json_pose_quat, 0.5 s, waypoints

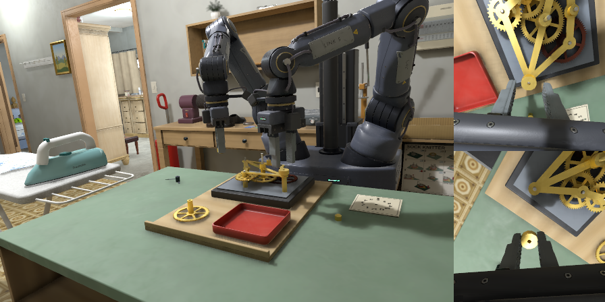R 417 -203 118, 0 0 -100, 76 65 0, 22. L 481 16 113, 0 0 -100, -92 39 0, 38. Base. Camera 1162 298 311, -82 -53 -22, -53 85 -8
{"right": {"position": [0.417, -0.203, 0.118], "rotation": [0.002, -0.421, -0.907, 0.000], "gripper": 0.022}, "left": {"position": [0.481, 0.016, 0.113], "rotation": [0.001, 0.552, -0.834, -0.001], "gripper": 0.038}, "base": [0.000, 0.000, 0.000]}

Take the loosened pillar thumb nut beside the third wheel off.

{"right": {"position": [0.453, -0.267, 0.073], "rotation": [-0.001, -0.606, -0.795, 0.002], "gripper": 0.000}, "left": {"rotation": [0.001, 0.551, -0.834, 0.000]}}
